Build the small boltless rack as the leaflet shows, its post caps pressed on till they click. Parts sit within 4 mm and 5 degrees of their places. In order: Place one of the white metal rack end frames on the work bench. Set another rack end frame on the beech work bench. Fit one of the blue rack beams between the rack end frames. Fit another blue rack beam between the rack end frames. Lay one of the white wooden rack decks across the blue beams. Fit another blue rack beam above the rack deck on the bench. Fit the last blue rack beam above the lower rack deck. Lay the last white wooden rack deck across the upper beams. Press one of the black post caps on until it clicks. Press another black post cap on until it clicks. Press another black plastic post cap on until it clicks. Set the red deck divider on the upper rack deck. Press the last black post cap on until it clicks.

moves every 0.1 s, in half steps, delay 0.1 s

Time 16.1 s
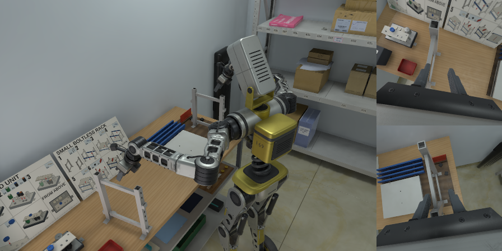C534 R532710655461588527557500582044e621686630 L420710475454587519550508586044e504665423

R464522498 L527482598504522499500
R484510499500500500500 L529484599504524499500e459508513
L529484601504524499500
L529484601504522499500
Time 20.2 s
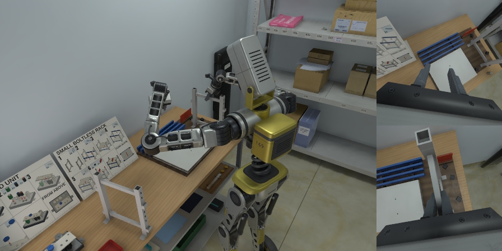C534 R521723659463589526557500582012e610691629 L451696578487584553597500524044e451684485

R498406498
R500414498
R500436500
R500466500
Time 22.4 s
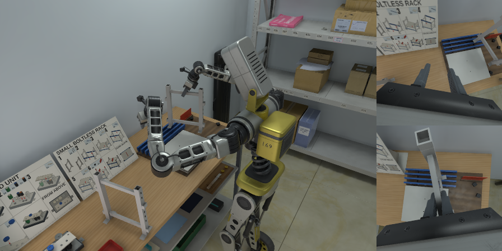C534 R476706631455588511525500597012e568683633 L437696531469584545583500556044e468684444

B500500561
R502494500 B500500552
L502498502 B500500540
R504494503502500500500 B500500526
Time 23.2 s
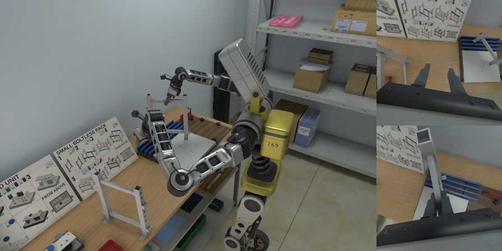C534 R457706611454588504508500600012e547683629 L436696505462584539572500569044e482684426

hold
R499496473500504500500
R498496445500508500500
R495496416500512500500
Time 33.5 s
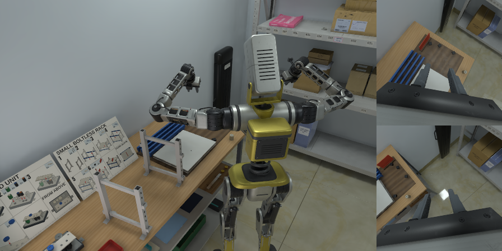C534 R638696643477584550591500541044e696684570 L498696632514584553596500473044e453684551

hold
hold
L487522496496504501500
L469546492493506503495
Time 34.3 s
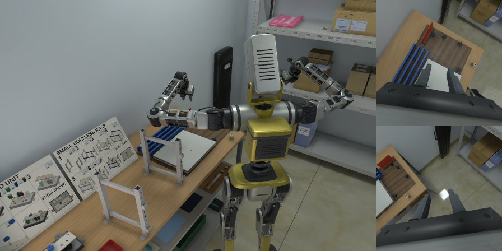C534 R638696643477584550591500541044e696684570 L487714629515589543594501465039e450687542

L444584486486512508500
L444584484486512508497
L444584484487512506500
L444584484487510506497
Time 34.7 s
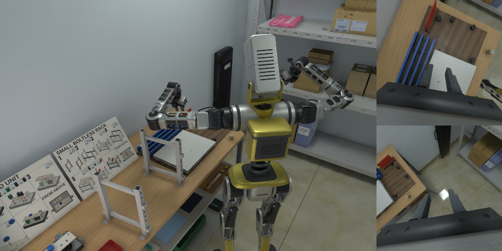C534 R638696643477584550591500541044e696684570 L474733625514594532590502456031e450689538

L444584484487510506500
L444584484487512506497
L444584486487512506500
L446580486486512508500
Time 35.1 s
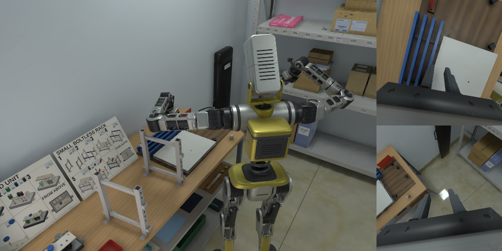C534 R638696643477584550591500541044e696684570 L461752622513597521585500448025e450692539

L455568488491510506500
L467550490493506505500
L481526495
L494508499498502502497
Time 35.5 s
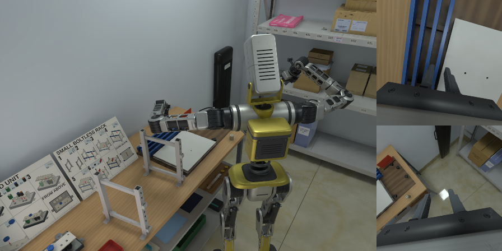C534 R638696643477584550591500541044e696684570 L454763620510598515583500443025e452696541

L500500500500500500497
hold
hold
hold
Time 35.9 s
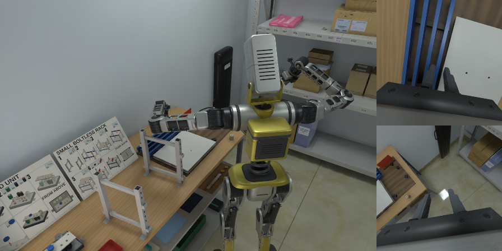C534 R638696643477584550591500541044e696684570 L454763620510598515582500443022e452696541

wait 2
Le498490502
Le497482506
Le497478506
Le497478506
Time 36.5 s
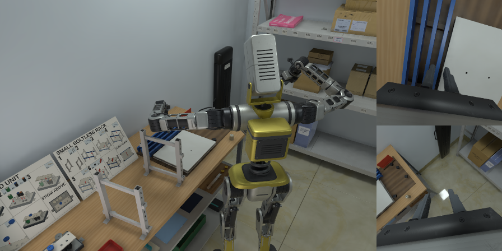C534 R638696643477584550591500541044e696683570 L454763620510598515582500443022e451693542

Le497478504
Le499480508
Le499480506
Le499480506
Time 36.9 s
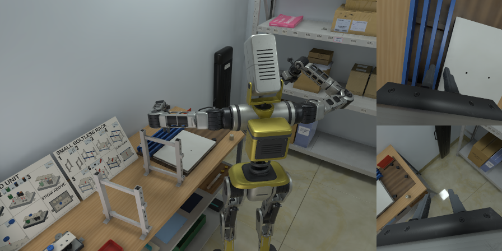C534 R638696643477584550591500541044e696683570 L454763620510598515583500444022e451688543

Le499480504
L500500500e499480504
Le501482508
hold
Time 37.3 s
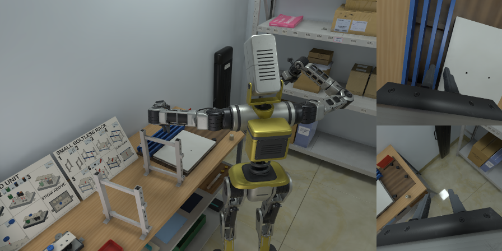C534 R638696643477584550591500541044e696684570 L454763620510598515583500444022e451684544

hold
hold
hold
L502522502
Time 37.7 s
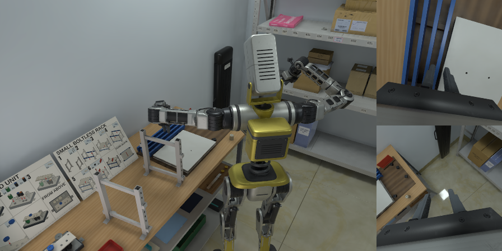C534 R638696643477584550591500541044e696683570 L454763620510598515583500444022e451683544

L503542505498502502500
L503550505
L505548507500500500500
L505546507
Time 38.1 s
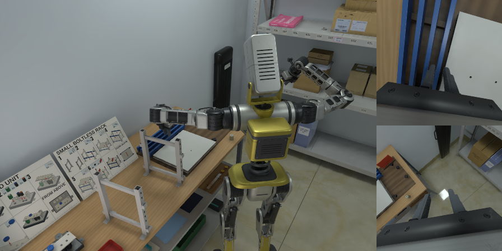C534 R638696643477584550591500541044e696683570 L455773621510599513582500443022e453687549

L503540505
L502522502
hold
hold
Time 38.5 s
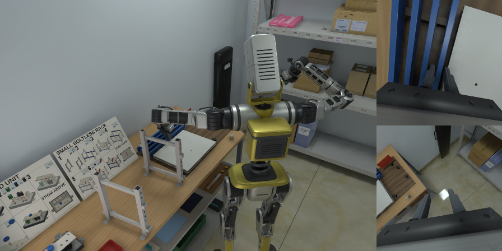C534 R638696643477584550591500541044e696683570 L455778622510599514582500443022e454690551

L500500500500500500478
hold
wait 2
L500498500
L500484500
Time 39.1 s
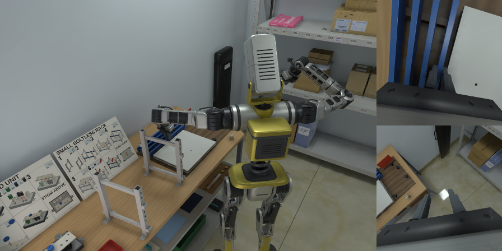C534 R638696643477584550591500541044e696683570 L455778622510599514582500443011e454689551

L500468502
L500450502
L500442500
L502446500
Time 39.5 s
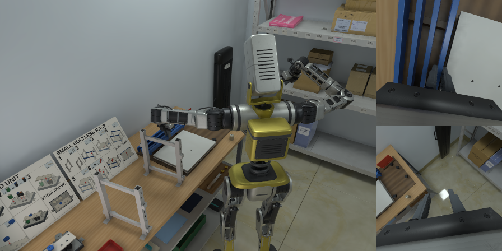C534 R638696643477584550591500541044e696683570 L455770622510599514582500443011e452686548

L500460500e495480493
L500478500
hold
hold
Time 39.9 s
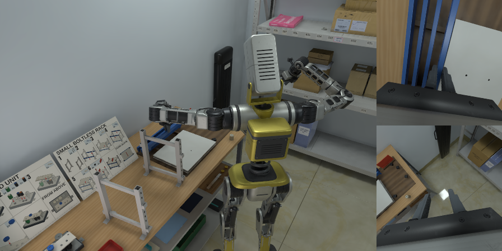C534 R638696643477584550591500541044e696684570 L455763622510599514582500443011e452683547

hold
L494474491503500505500
L487444479504498509500
L481420470506498509500
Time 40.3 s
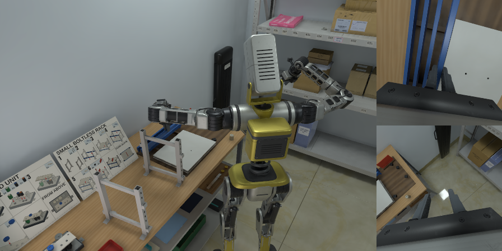C534 R638696643477584550591500541044e696683570 L453755619505599516583505444011e450681542

L477408468508500512500
L476404465510500514500
L476402463510498514500
L476402463508498512500
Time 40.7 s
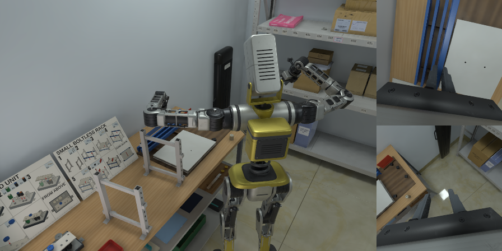C534 R638696643477584550591500541044e696684570 L449737612496597523582516445011e447679528

L476402465508498512500
L476402465508498514500
L476402463508498514500
L473404459508498514500
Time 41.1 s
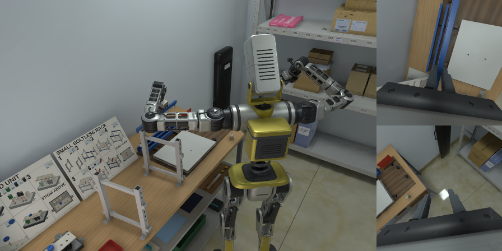C534 R638696643477584550591500541044e696684570 L443715604487595529581527448011e447679518

L470412452508498512500
L460432438506498511500
L453456422504498509500e512528443
L451474412505496507500
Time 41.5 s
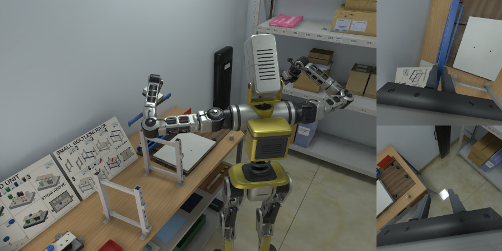C534 R638696643477584550591500541044e696684570 L433700588478591534579537451011e449682507

L449484410503496505500
L448490407501496504500
L448494407501496504500
L448496407501496504500e525526450
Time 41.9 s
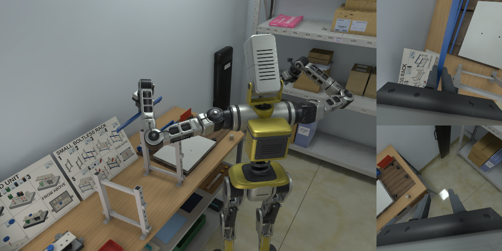C534 R638696643477584550591500541044e696684570 L423698570474590535579541454011e454688493

L448496407502494502500e530518444
L449498408502494502500
L449502408502496502500
L449506410500496502500e531498453
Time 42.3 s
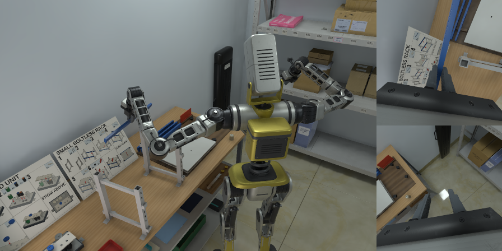C534 R638696643477584550591500541044e696683570 L411698549471589535580543457011e460691482

L451514412498496500500e528490458
L461540424495496493500e521500471
L470570440493496484500e515506482
L480592454489496480500e507510493
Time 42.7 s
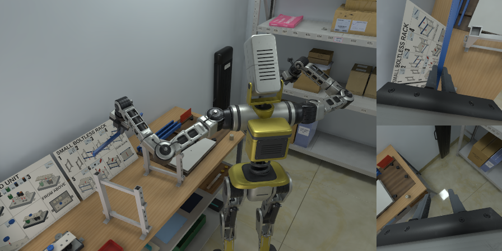C534 R638696643477584550591500541044e696684570 L402707533476592532583536458011e465691475

L486598463490498478500e502510500
L490600468490498478500e497508506
L490600468488498477500e494508511
L490600468488498477500e489508518
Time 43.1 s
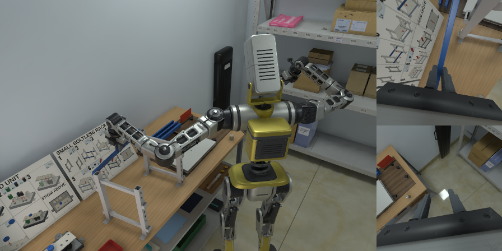C534 R638696643477584550591500541044e696684570 L399729525492597523588518457011e464693477

L492598468489498480500e484508522
L495592471491500482500e488514522
L503584474492500486500
L514576480495500493500
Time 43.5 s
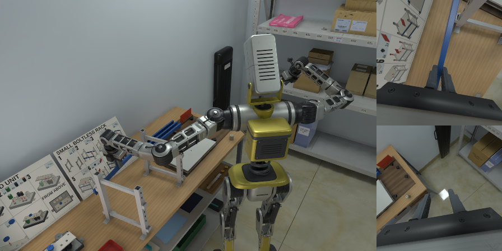C534 R638696643477584550591500541044e696684570 L399753518507599516590501456011e461696481

L524570482
L527560487500500498500
L522548490e518524489
L513528494
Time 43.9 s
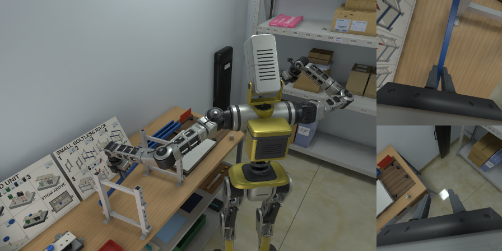C534 R638696643477584550591500541044e696684570 L403764515508598516590500456011e465700479

hold
hold
hold
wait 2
L502502500
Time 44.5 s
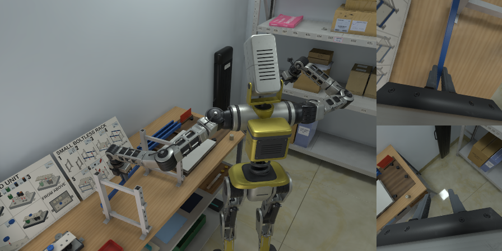C534 R638696643477584550591500541044e696684570 L404766515508598516590500456011e465701478

L504508501498500500500
L504510501
L502510502
L500510500
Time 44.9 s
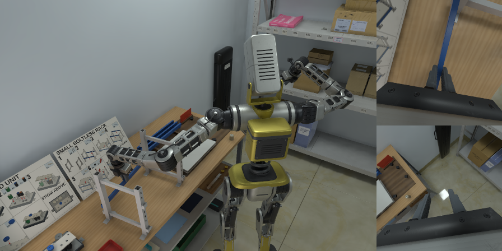C534 R638696643477584550591500541044e696684570 L404768515508599515590499456011e465702479

L500510500
L500508500
L500510500
L500510500
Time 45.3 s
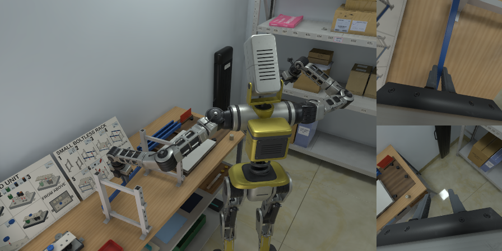C534 R638696643477584550591500541044e696684570 L404770515508599515590499456011e465702479

L500510500
L500510500
L500508500
hold
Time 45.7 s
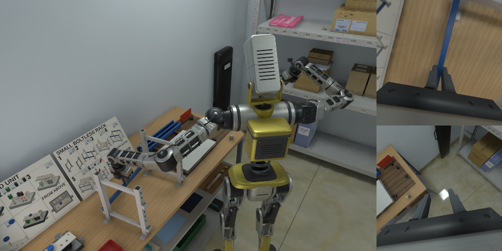C534 R638696643477584550591500541044e696684570 L404772515508599515590499456011e465703480

hold
L500502500498500500515
hold
hold
L500500500
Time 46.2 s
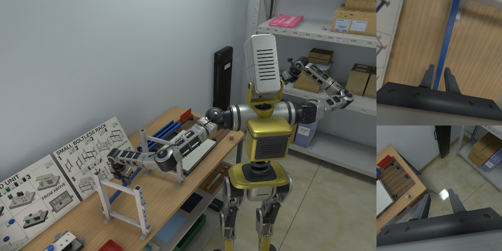C534 R638696643477584550591500541044e696684570 L404773515508599514590499456026e465703480

L500498500
L500478500
L502450500e504484487
L504428511503498505500e510482479
L508416526504498509500e512480476
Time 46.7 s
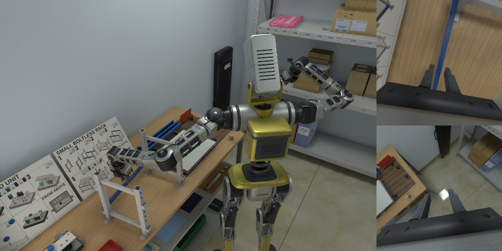C534 R638696643477584550591500541044e696683570 L405763516506599515590501457026e466700477

L511410539504498513500e512482478
L513408551505498517500e511486482
L514408555507498519500e509486485
L514410555507498519497e504486491
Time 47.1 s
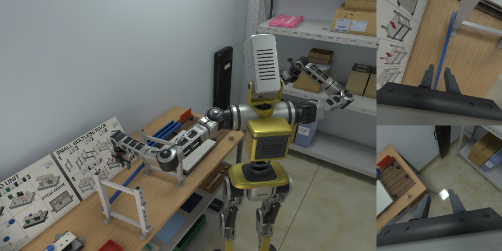C534 R638696643477584550591500541044e696683570 L408742526493598519590514459026e468696473

L514408555509500518500e498488498
L514408555509500518500e491488506
L514408557507498519500e488486508
L514408557507498519500e481486517
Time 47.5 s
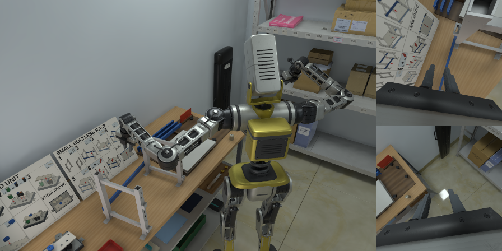C534 R638696643477584550591500541044e696683570 L410725537481595524588528460023e467693473

L516412560507498518500e475488526
L519418564507500516500
L525444578509502508500
L532478591508504499500
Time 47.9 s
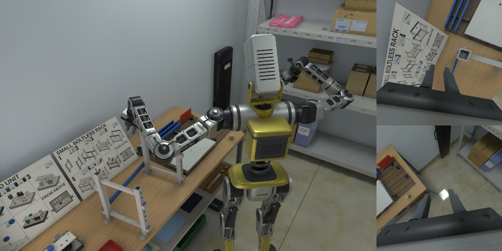C534 R638696643477584550591500541044e696683570 L416705553469590530583541463023e461690480

L534516593505506493500
L533548587502508488500e474494542
L533568579501508486500e479498539
L531576575501506484500
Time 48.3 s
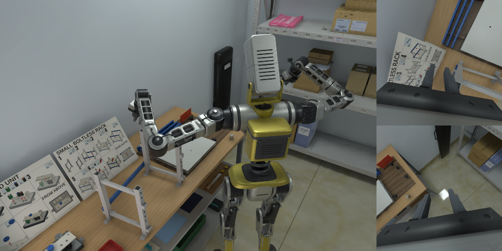C534 R638696643477584550591500541044e696684570 L422711571476591533584537460023e455687490

L530578570499506484500
L530578570499508484500
L530576570499508484500
L530578570499508486500
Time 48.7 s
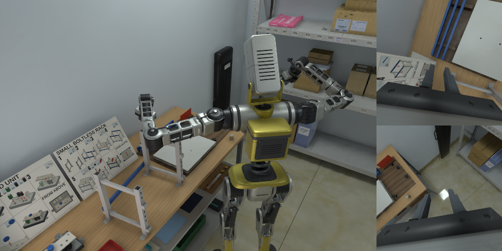C534 R638696643477584550591500541044e696684570 L430730589491594532586524455023e450684500

L530578570499508486500
L530576570499508486500
L530576570499508484500
L530576570499508484500
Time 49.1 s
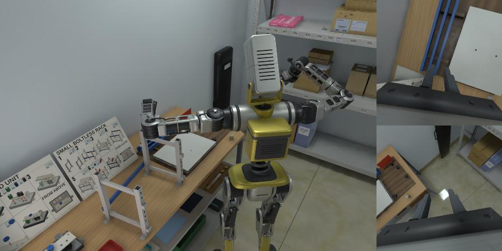C534 R638696643477584550591500541044e696684570 L436745602502595531585515450023e447681518

L528576570499508486500
L528576570499506486500e508500605
L526566561498506487500
L517548550500506490500
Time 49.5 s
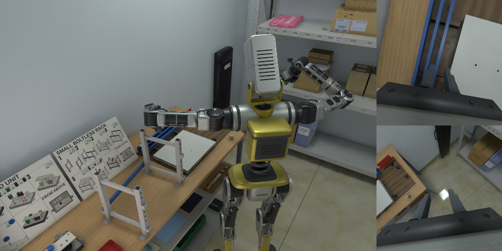C534 R638696643477584550591500541044e696683570 L443762618515595528584503445023e449681540

L512530526
L504512509
L500500502
L500498500500500500500
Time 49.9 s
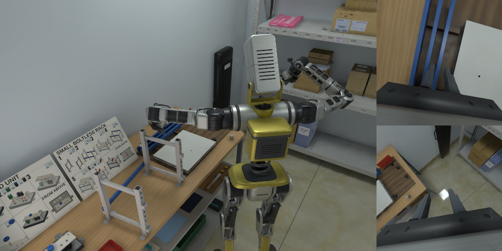C534 R638696643477584550591500541044e696684570 L445767622519594528583500444023e451683545

L500500500
hold
hold
L503514505
L506532511500500498500
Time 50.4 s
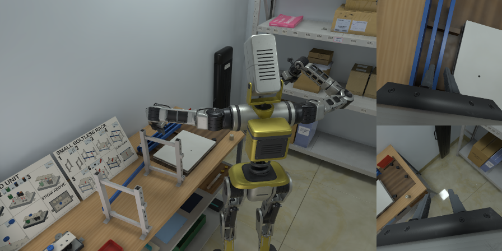C534 R638696643477584550591500541044e696684570 L445768623519594528583500444023e451683546

L510542514
L510544514
L508540514
L506536511
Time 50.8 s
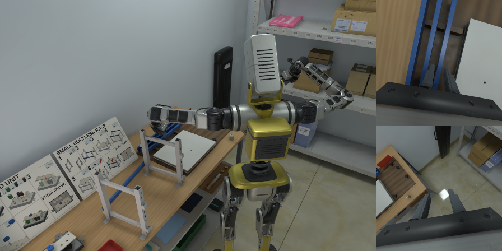C534 R638696643477584550591500541044e696684570 L447778626520594528583499444023e454688552

L505524507
hold
hold
L500500500500502500477
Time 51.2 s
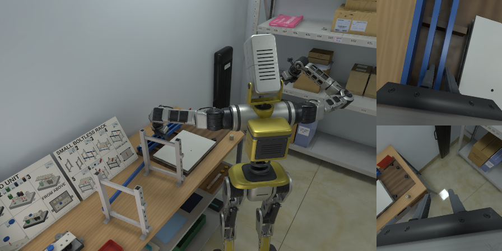C534 R638696643477584550591500541044e696684570 L448781627520594528583499444023e455690553

hold
L500500500500500500500
hold
hold
L500484500
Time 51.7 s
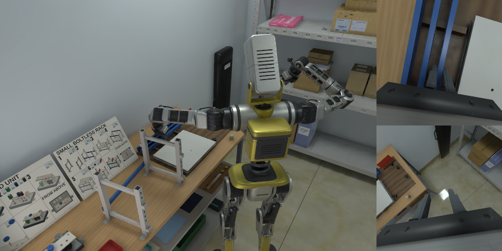C534 R638696643477584550591500541044e696684570 L448781627520594528582500443012e455690554

L500464500
L500436500
L500416500
L500406500
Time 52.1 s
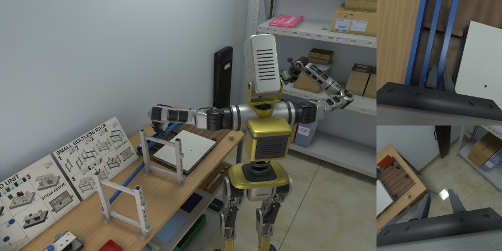C534 R638696643477584550591500541044e696684570 L448768627520594528582500443012e452684549

L500402500e487462471
L500400500e492466474
L500400500e494472477
L500402500e495478481
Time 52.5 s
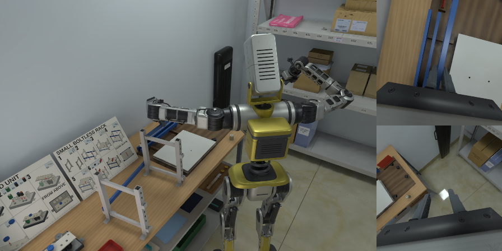C534 R638696643477584550591500541044e696683570 L448749627520594528582500443012e450677543

L500402500e497478483
L500400500e500474490
L500400500
L502402500
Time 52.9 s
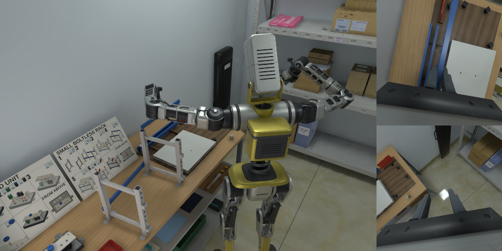C534 R638696643477584550591500541044e696684570 L448725627520594528582500443012e450672540

L502404502
L500418500
L500438500
L500466500
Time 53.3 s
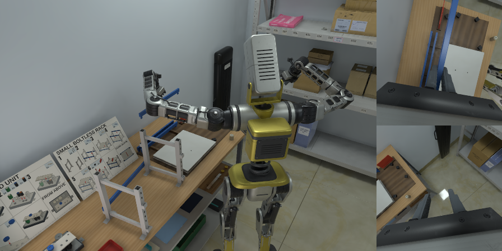C534 R638696643477584550591500541044e696684570 L448708626520594528582499443012e451668541

hold
L500498502
hold
hold
